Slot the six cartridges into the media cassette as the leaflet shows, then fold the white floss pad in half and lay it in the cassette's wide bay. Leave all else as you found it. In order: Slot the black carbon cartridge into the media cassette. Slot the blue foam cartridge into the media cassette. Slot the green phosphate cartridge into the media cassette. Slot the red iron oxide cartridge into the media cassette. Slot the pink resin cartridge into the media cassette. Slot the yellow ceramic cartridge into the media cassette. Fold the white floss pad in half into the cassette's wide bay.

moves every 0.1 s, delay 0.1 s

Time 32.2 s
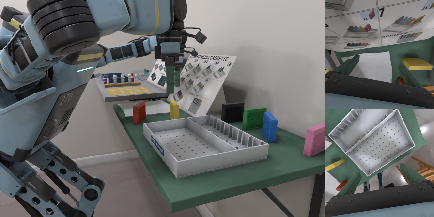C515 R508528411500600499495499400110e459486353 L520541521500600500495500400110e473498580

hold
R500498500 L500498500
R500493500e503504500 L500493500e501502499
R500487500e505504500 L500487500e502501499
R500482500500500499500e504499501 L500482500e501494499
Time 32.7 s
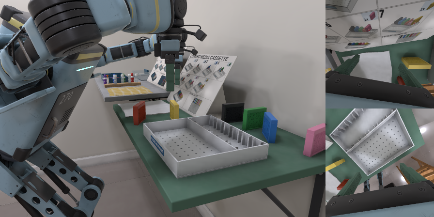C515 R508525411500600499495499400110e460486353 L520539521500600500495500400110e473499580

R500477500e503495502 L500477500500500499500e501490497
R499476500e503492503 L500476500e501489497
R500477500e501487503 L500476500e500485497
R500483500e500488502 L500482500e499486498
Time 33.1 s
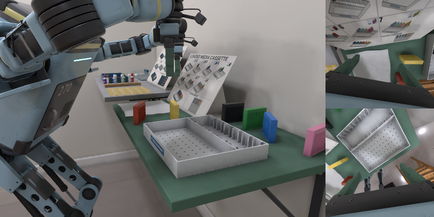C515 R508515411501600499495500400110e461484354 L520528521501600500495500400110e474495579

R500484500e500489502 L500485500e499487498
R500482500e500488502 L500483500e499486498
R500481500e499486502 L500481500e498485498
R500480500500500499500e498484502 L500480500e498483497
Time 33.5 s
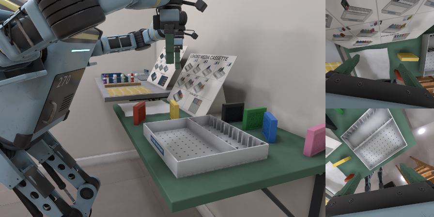C515 R508507411501600499494499400110e461478355 L520520521501600500495500400110e473489578

R500480500e497483502 L500480500500500499500e497481498
R499482500e498484502 L499481500e497482498
R499484500e497485503 L499484500e497484498
R500483500e497484503 L500483500e496483497
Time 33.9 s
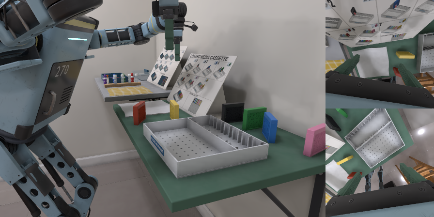C515 R508498411502600499495500400110e460471356 L520512521502600500495500400110e472481577

R500479500e496481504 L500480500e495479496
R500477500e494478504 L500477500e494477496
R500479500e494479505 L500479500e494478495
R500482500e493481505 L500482500e493479495
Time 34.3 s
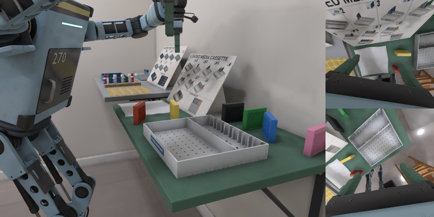C515 R508489411502600499495500400110e459463358 L520502521502600500495500400110e470472575

R500483500e492481506 L500483500e492479494
R500485501e492482507 L500485499e491480492
R501490501e491484508 L500490499500500501500e490482491
R502497500500500501500e493492507 L501498500e493490492
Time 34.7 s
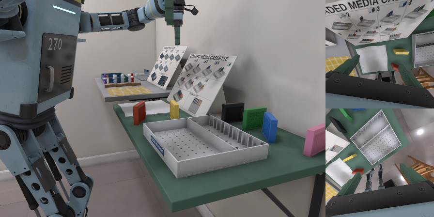C515 R508481411502600499495499400110e455454361 L520495521502600500495500400110e466462572

R502503499500500502500e498501505 L501504500500500501500e497499495
R501506500
L501499500
hold
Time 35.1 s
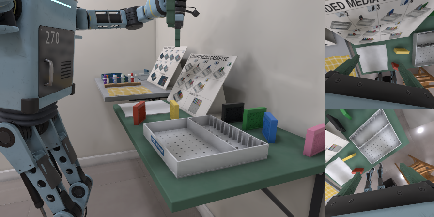C515 R508483411499600499495499400110e454453363 L520497521499600500495500400110e464461570

hold
B500500501
B503496507
B509490518
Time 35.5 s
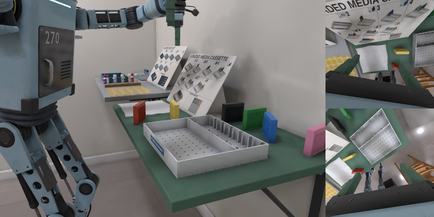C515 R508483412500600499495499400110e454453363 L520496521500600500496500400110e464460570

B516483531
B521478542
B526473551
B529470557
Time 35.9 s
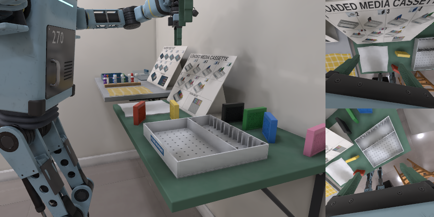C515 R521482417500600499505499400110e469453363 L521496527500600500506500400110e461460570

B531469561
R501499500 B530470560
B529471557
B526474551
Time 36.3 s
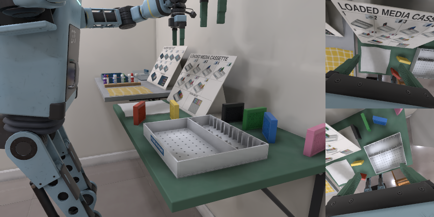C515 R542482429500600499524499403110e500453367 L522496537500600500524500403110e455460569

B521478543
B515484532
B509490520
B504496508
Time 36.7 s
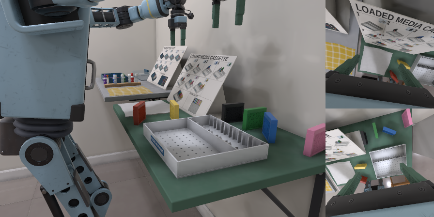C515 R554483439500600499535499406110e522453373 L521496544500600500536500407110e450460567

B500496506
B500491513
B501484524
B501478533
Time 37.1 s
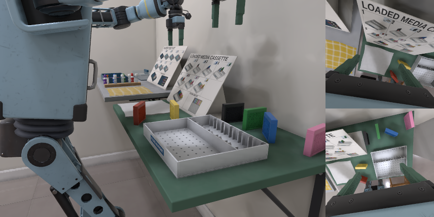C515 R555482442501600499538499408110e526453374 L518496546500600500539500408110e448460566

B502473539
B502469545
B503467549
B503466550
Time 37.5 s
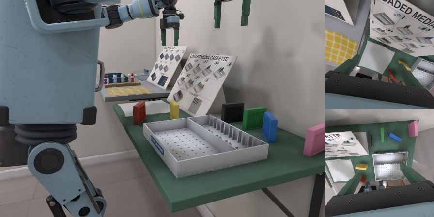C515 R560482448500600499550499413110e539453377 L510496546500600500550500414110e438460558

B503466550
B502468548
B502471544
B502474539
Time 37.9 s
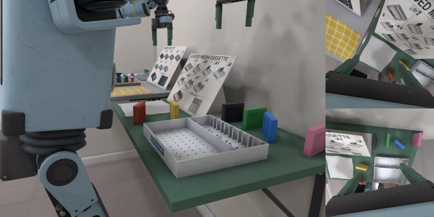C515 R564482456500600499562499422110e554453383 L500496545500600500563500422110e427460547

B501479532
B501484524
B501490514
hold
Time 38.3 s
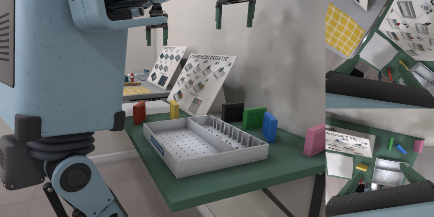C515 R566482461500600500569499427110e564453389 L495496545500600500569500428110e421460539

hold
hold
hold
hold
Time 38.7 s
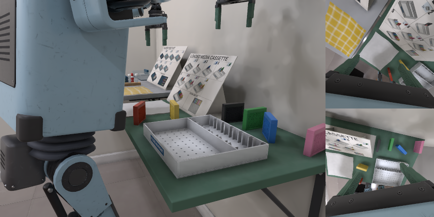C515 R566482462501600500569499428110e564453389 L494496545500600500570500428110e420460538

hold
hold
hold
R502508499501502500460e502500494 L496508501500494500460
R505518497502503501460e503499488 L492518503500487500460
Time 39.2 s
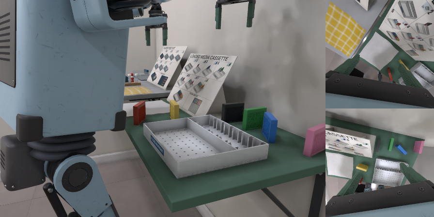C515 R566482462501600500569499428110e564453389 L494496545500600500570500428110e420460538

R508531495502505502460e505502482 L486531505500479500460
R510540495503508503460e506510480 L481539506500472500500
R511551495504510503471 L477549507499467500500
R512553497506511503500 L476550508500465499460
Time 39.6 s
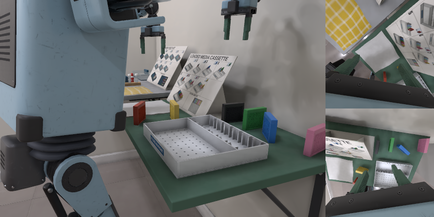C515 R570495459498600503563503423059e566455383 L488509547499600500588501453108e413467540

R512556500507512504500 L475552508500463500460
R511557503507513504500 L476552508499463500465
R509557509506514504500 L478548507499467500500
R507555514506513504500 L481543506500473500500
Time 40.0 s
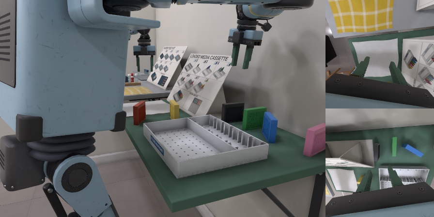C515 R574517459495599512550513414044e568468376 L479529550500600500600500500057e402477540

R505550514506511503500 L489532504500483500500
R504543511505509502500 L496521501
R503531506503505501500 L499512500
R501520503 L500506500
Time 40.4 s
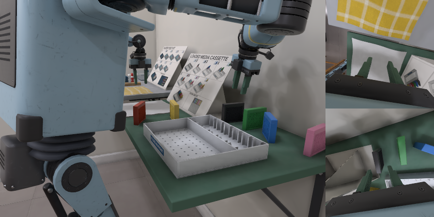C515 R577540464493597521533522408044e567479377 L472545552500600500594500534044e397483539

R500510501
R500505500 L500500500500500500500
hold
hold
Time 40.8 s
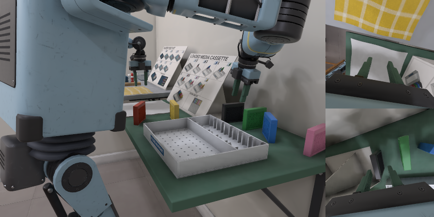C515 R577548465493597523530524408044e566482378 L472548552500600500594500533044e397484539

hold
R500500500500500500527
hold
hold
hold
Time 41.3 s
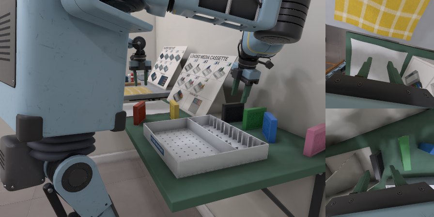C515 R577548465493597523530524408062e566482378 L472548552500600500594500533044e397484539

hold
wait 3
R499503499
R497510498500501500500
R496518499500502500500
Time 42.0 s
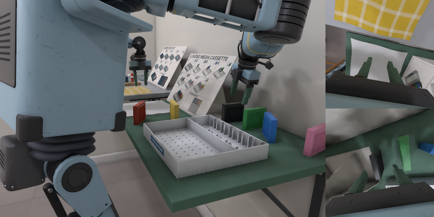C515 R577549465493597523530524408071e566482378 L472548552500600500594500533044e397484539

R497524503
R498524506
R498519505
R499512503
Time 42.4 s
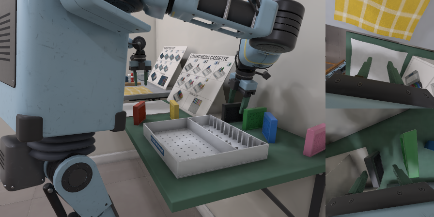C515 R576559466493597523529524407071e565487380 L472548552500600500594500533044e397484539

R500505501500500500500
R500501500
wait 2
R500500500500500500460
R500500500500500500460
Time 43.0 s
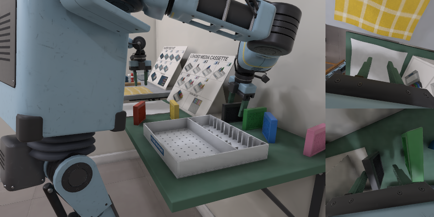C515 R576561466493597523529524407071e564488381 L472548552500600500594500533044e397484539

R500500500500500500460
R500500500500500500460
R500500500500500500460
hold
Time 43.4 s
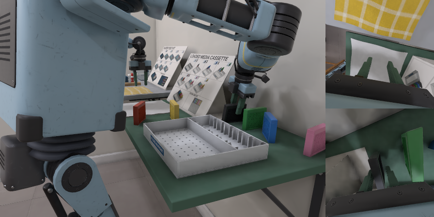C515 R576561466493597523529524407027e564488381 L472548552500600500594500533044e397484539

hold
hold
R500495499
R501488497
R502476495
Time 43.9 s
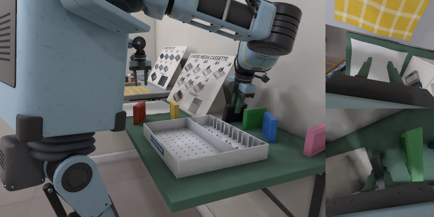C515 R576561466493597523529524407020e564488381 L472548552500600500594500533044e397484539

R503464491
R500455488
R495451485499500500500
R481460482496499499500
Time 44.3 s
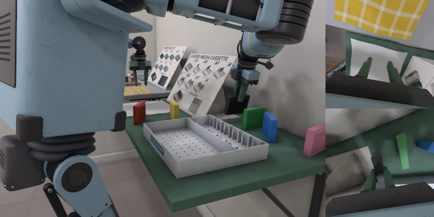C515 R577549463493597523528524407021e566481375 L472547552500600500594500533044e397484539

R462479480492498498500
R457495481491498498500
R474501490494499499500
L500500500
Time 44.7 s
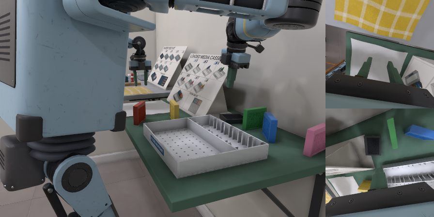C515 R563535455496599515531515406000e568476370 L472548552500600500594500533044e397484539

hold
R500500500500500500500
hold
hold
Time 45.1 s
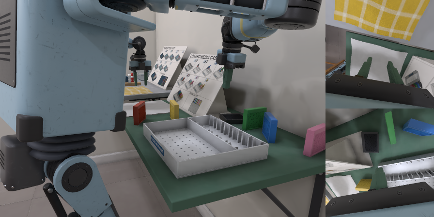C515 R561535454496599513531514406000e568476371 L472548552500600500594500533044e397484539

hold
R502501499500506502540
R504502498500514505540
R507504497501523508540
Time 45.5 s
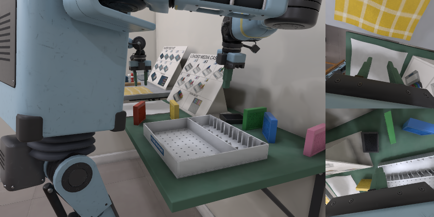C515 R561535454495599513527514405004e568476370 L472548552500600500594500533044e397484539

R509505497501530510540
R511505496501534511540
R511505496502535512540
R512506496502536512540
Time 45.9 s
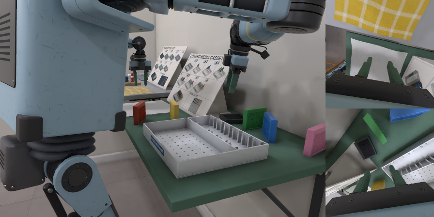C515 R565537453488598519483516403061e567478366 L472548552500600500594500533044e397484539

R512505496501536512535
R512505497501536512500
R511505498501535512500
R511505499501533511500e499500488
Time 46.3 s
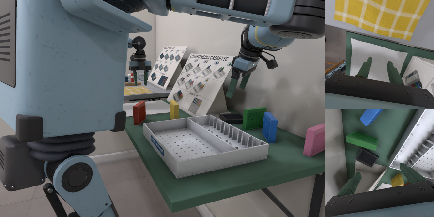C515 R570539451484594529432511428110e567481359 L472548552500600500594500533044e397484539

R510506501502531510500
R512509507502525507500
R514514513502518503500
R515516519502514501500
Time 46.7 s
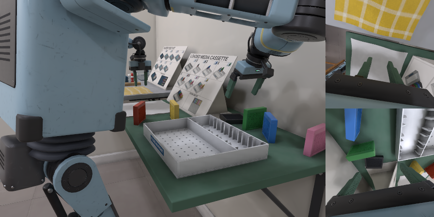C515 R575542452486591539406500466110e566482356 L472548552500600500594500533044e397484539

R514517520501513500500
R511517520501511500500
R508518518500509500500
R506517514498507499500
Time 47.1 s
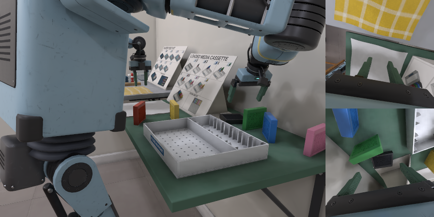C515 R581550460493590543401500485110e566486363 L472548552500600500594500533044e397484539

R504514511498505499500
R502510506498503499500
R501505502
R500501501500500500500
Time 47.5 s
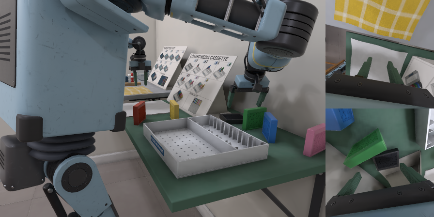C515 R583556465497591540400500494110e565489370 L472548552500600500594500533044e397484539

hold
hold
hold
R500504501498500500500
R499508502495501500500
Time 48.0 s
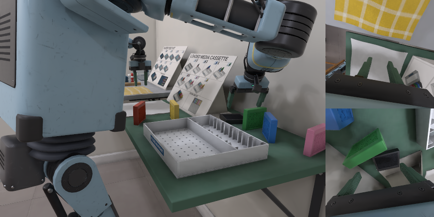C515 R583557465497591540400500494110e565489371 L472548552500600500594500533044e397484539

R497512503493501499500
R495515504491501499500
R493515502491500499500
R491513502493498499500
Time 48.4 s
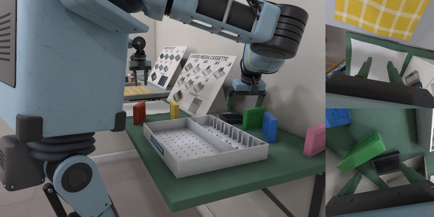C515 R582562466498595531400500495110e564490377 L472548552500600500594500533044e397484539

R490512501496497500500
R489511502498496500500
R492510504500496500500
R495509506502496500500
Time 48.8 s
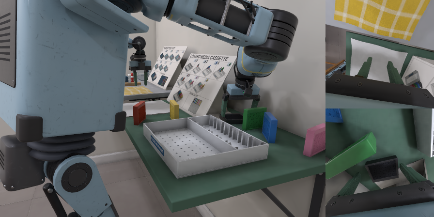C515 R578567467498597524400500491110e563492382 L472548552500600500594500533044e397484539

R497509507503496500500
R497508507503496501500
R498507506503497501500
R499506505503498500500
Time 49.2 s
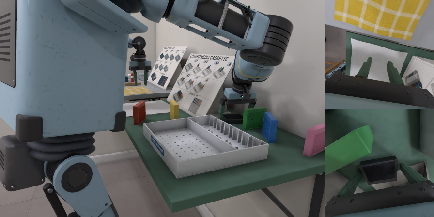C515 R576571470496596527401500484110e561494384 L472548552500600500594500533044e397484539

R499503503
hold
hold
hold
